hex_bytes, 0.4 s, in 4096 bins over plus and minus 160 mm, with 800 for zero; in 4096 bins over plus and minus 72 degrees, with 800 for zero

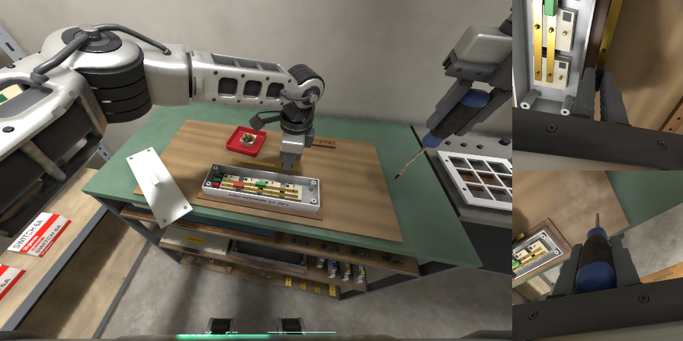R 315 185 254, 0 100 0, 88 0 -47, 29. L 84 372 335, 0 100 1, 20 -1 98, 8. Base. Head 0 50. Camera 449, 0 77 64, 100 0 0

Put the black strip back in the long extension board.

800800800800800800FFF82A62487D8057FC7F2FFF800800800800800
